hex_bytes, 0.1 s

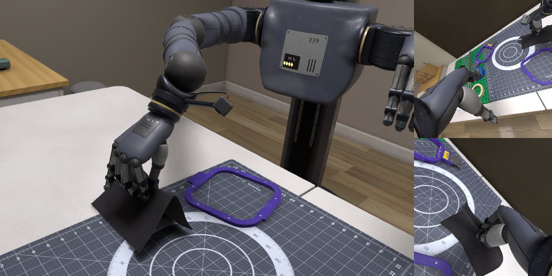R -88 371 524, -3 100 1, -64 -1 -77, 0, tips 15 36 125, 21 48 125, 4 47 126, -12 47 121, -28 90 109. L 314 192 530, 0 100 0, 56 0 83, 96, tips 15 12 123, 21 -106 124, 4 -106 125, -13 -107 122, -28 -104 102. Camera 1103, 3 44 90, 100 -6 0

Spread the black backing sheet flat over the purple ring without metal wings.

8057F67F4800800800FFF800800800800800800800800800800800800800800800800800800800800800000800800800800800800800800800800800800800800800
